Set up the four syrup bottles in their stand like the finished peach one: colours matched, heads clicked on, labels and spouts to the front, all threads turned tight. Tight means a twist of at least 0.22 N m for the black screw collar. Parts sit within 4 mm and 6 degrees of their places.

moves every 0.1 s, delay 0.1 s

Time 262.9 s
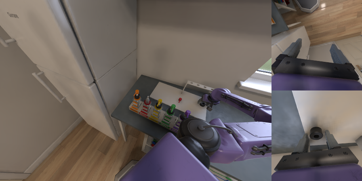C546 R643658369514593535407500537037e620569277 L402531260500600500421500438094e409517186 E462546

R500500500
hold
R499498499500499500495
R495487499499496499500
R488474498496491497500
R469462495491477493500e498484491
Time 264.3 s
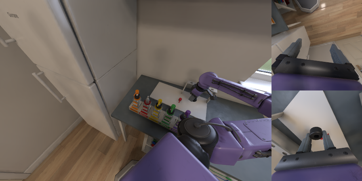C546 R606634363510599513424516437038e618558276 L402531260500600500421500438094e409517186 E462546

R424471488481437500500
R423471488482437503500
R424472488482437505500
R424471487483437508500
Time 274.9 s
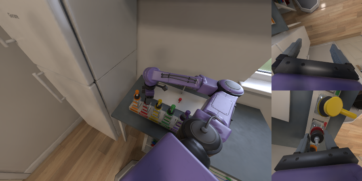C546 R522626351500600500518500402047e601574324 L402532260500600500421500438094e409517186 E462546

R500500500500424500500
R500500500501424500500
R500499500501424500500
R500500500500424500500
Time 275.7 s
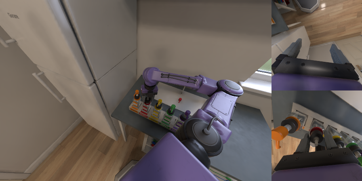C546 R522626351500600500595500531047e601575324 L402532260500600500421500438094e409517186 E462546

R500500500500431500500
R500500499500446500487
R500500500500466500500
hold
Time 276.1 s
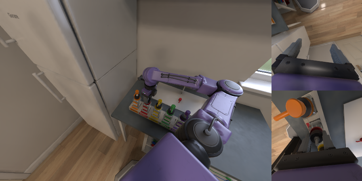C546 R522626351500600500557500582037e601575325 L402532260500600500421500438094e409517186 E462546

hold
R500500500500509500495
R500500500500528500500
R500500499500548500500
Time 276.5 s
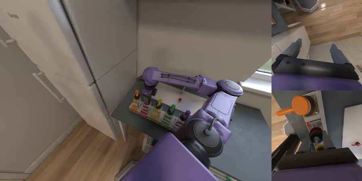C546 R522626351500600500561500579037e601575325 L402532260500600500421500438094e409517186 E462546

R500500499500563500500
R500500499500571501500
R500500500500574501500
R500500500500576501500
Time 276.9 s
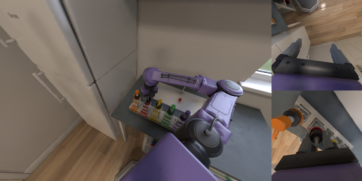C546 R522626351500600500598500518037e601575324 L402532260500600500421500438094e409517186 E462546

R500500500500576500500
R500500500500576500500
R500500500500576500500
R500500501500576500500
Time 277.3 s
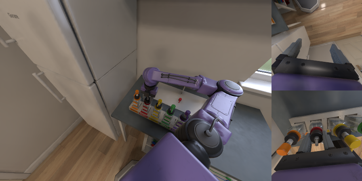C546 R522626350500600500578500437037e601575324 L402532260500600500421500438094e409517186 E462546

R500500501500576500500
R500500501501575500500
R500500501501575500500
R500500501501575500500
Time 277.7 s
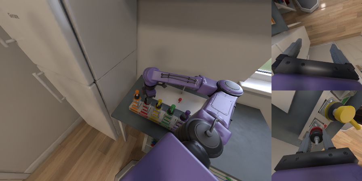C546 R522626350500600499505499400037e601575325 L402532260500600500421500438094e409517186 E462546

R500500501501576500500
R500500500500576499500
R501500500500576499500
R501500500500576499500
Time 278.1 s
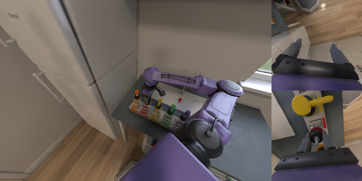C546 R522626350500600499428499431037e601575324 L402532260500600500421500438094e409517186 E462546

R501500500500576500500e500498500
R501500500500576500500
R500500500500576500500
R500500500500573499500
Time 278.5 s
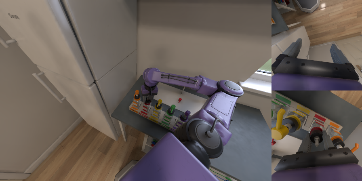C546 R522627351499600500400499509037e602575324 L402533260500600500421500438094e408517186 E462546

R500500500500568499500
R501500500500554499500
R501500500500534500500
hold
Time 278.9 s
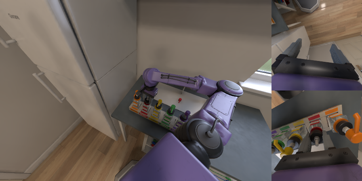C546 R522627351500600500426500568037e602575324 L402533260500600500421500438094e408517186 E462546

hold
hold
hold
R500500500500500499510
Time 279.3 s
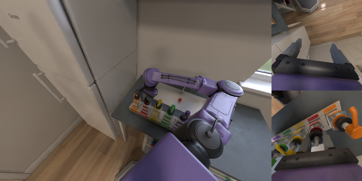C546 R522627351500600500429500571037e602575324 L402533260500600500421500438094e408517186 E462546

hold
hold
hold
R500500500500497500500
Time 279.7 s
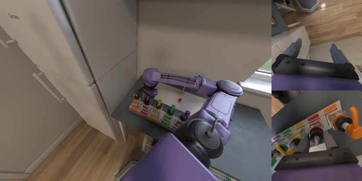C546 R522627351500600500429500571047e601575325 L402533260500600500421500438094e408517186 E462546

R500500500500481500500
R500500500500462500500
R500500500500444500500
R500500500500433500500
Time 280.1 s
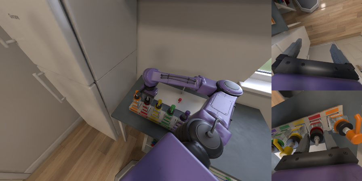C546 R522627351500600500410500544047e601575325 L402533260500600500421500438094e408517186 E462546

R500500500500428500500
R500500500500425500500
R500499500500425500500
R500500500500425500500
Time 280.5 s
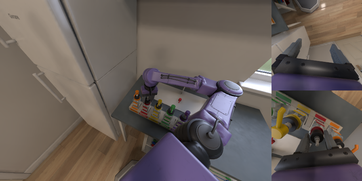C546 R522627351500600500407500464047e601575324 L402533260500600500421500438094e408517186 E462546

R500500500500425500500
R500500500500425500500
R500500500500425500500
R500500500500425500500
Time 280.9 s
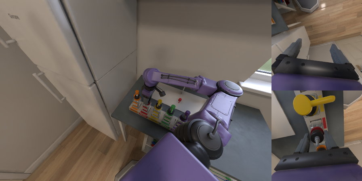C546 R522627351500600500465500406047e601575324 L402533260500600500421500438094e408517186 E462546

R500500500500425499500
R500500500500425500500
R500499500500425500500
R500500500500425500500
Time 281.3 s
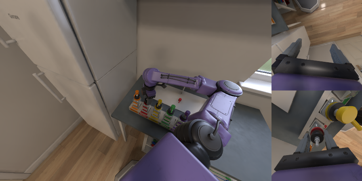C546 R522627351500600500546500411047e601575325 L402533260500600500421500438094e408517186 E462546

R500500500501425500500
R500500499501425500500
R500500499500425500500
R500500500500425500500
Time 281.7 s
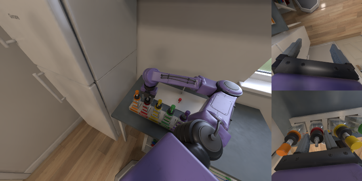C546 R522627351500600500597500476047e601576325 L402533260500600500421500438094e408517186 E462546

R500500500500425500500
R500500500500425500500
R500499500500429500500
R500499500500437500486
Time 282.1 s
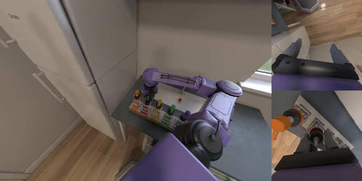C546 R522627351500600500583500556047e601576325 L402533260500600500421500438094e408517186 E462546

R500500500500457500500
R500500500500477500500
hold
R500500500500501500495
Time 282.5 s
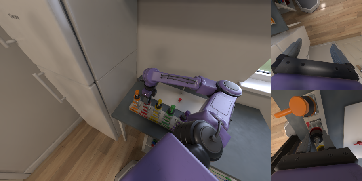C546 R522627351500600500556500583038e601576325 L402533260500600500421500438094e408517186 E462546

R500500500500518500500
R500500500500537500500
R500500500500556500500
R500500500500567501500
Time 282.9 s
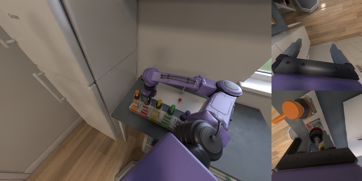C546 R522627351500600500574500567038e601576325 L402533260500600500421500438094e408517186 E462546

R500500500500572501500
R500500500500574500500
R500501500500575500500
R500501500500576500500
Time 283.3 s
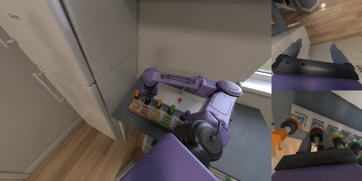C546 R522627351500600500599500483038e601576325 L402533260500600500421500438094e408517186 E462546

R500500500500576500500
R500500500500575500500
R500500500500575500500
R500500500501575500500
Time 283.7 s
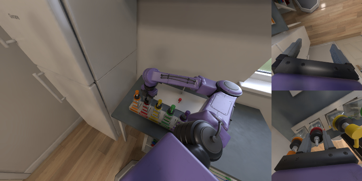C546 R522627351500600500561500421038e601576325 L402533260500600500421500438094e408517186 E462546

R500500500501575500500
R500500500501575500500
R501500501500575500500
R501500501500575500500
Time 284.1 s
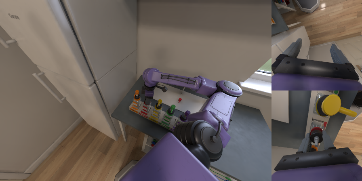C546 R522627350500600500472500404038e601576325 L402533260500600500421500438094e408517186 E462546

R501500501500575500500
R500500500500575499500
R500500500500575499500
R500500500500575499500
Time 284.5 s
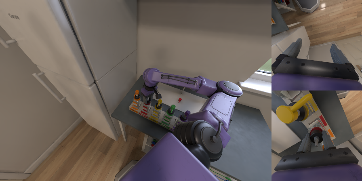C546 R522627351500600499410499457038e601576324 L402533260500600500421500438094e408517186 E462546

R501500500500575499500
R501500500500575500500
R501500500500571500500
R501500500500563500500
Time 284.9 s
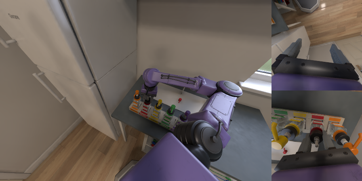C546 R522627351499600500408499539038e602576324 L402533260500600500421500438094e408517186 E462546

R500500500500544499500
hold
R500500500
hold
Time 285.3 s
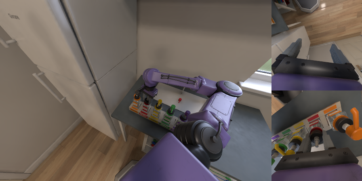C546 R522627351500600500429500570038e601576324 L402533260500600500421500438094e408517186 E462546

hold
hold
R501500500500500500510
R501500500500500500509
hold
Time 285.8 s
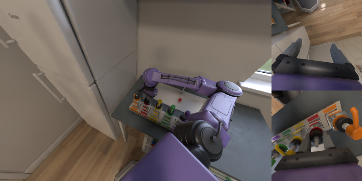C546 R522627351500600500429500570048e602576324 L402533260500600500421500438094e408517186 E462546

hold
R499500500500490500500
R499500500500473500500
R500500500500454500500
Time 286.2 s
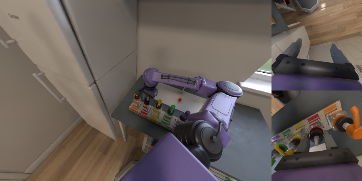C546 R522627351500600500426500567047e601576324 L402533260500600500421500438094e408517186 E462546

R500500500500440500500
R500500500500432500500
R500500500500428500500
R500500500500427500500
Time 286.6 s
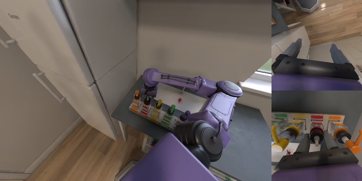C546 R522627351500600500402500518047e601576324 L402533260500600500421500438094e408517186 E462546

R500500500500427500500
R500500500501427500500
R500500500501427500500
R500500499501427500500
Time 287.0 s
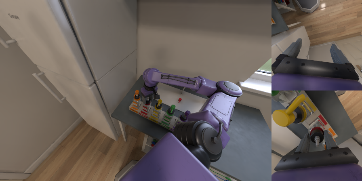C546 R522627351500600500427500432047e601576324 L402533260500600500421500438094e408517186 E462546

R500500499500427499500
R500500500500427499500
R500500500500427499500
R500500500500427500500
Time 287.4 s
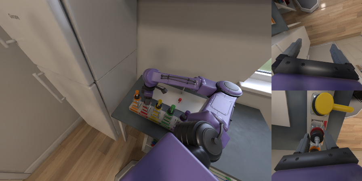C546 R522627351500600500500500400047e601576325 L402533260500600500421500438094e408517186 E462546

R500500500500427500500
R500500500500427500500
R500499500500427500500
R500499500500427500500
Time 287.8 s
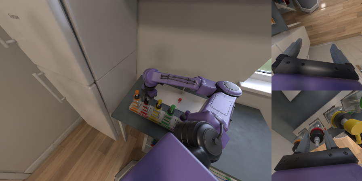C546 R522628351500600500573500432047e601576325 L402533260500600500421500438094e408517186 E462546

R500500500500427500500
R500500500500427500500
R500500500500427500500
R500500500500427500500
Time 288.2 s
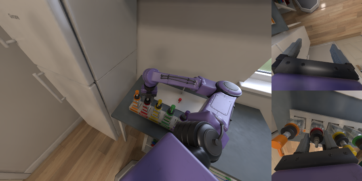C546 R522627351500600500600500507047e601576325 L402533260500600500421500438094e408517186 E462546

R500500500500427500500
R500500500500429500500
R500500500500433500500
R500500500500447500483
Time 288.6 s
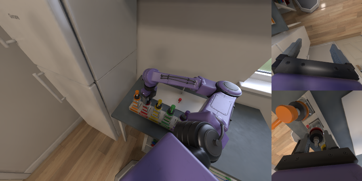C546 R522627351500600500563500577047e601576325 L402533260500600500421500438094e408517186 E462546

R500500500500468500500
hold
hold
R500500499500509500500
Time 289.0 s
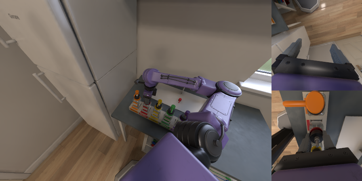C546 R522627351500600500531500595038e601576325 L402532260500600500421500438094e408517186 E462546

R500500499500526501500
R500500500500545501500
R500500500499559500500
R500500500499567500500
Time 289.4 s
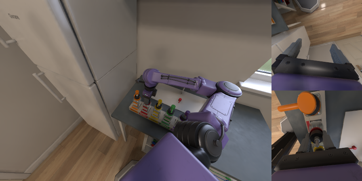C546 R522627351500600501551499586038e601577324 L402533260500600500421500438094e408517186 E462546

R500500500500571500500
R500500500500572500500
R500500500500572501500
R500500500501572501500
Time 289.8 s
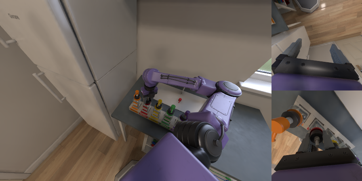C546 R522628351501600500599500516038e601576325 L402533260500600500421500438094e408517186 E462546

R500500500501572500500
R500500500501572500500
R500500501500571500500
R500500501500571500500
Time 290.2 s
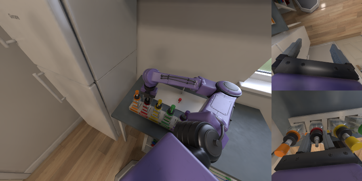C546 R522628350500600500586500448038e601576325 L402533260500600500421500438094e408517186 E462546

R500500501501572500500
R500500501501572500500
R500500501501572500500
R500500501501572500500
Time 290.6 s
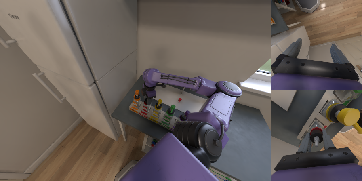C546 R522628350500600499512499401038e601577325 L402533260500600500421500438094e408517186 E462546

R500500501501572500500
R500500501501572499500
R500500501501571499500
R501500501501571499500
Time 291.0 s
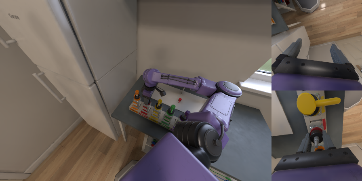C546 R521628350500600499436499423038e601576325 L402533260500600500421500438094e408517186 E462546

R501500501501572499500
R501500501501570499500
R501500500501565499500
R501499500501551499500
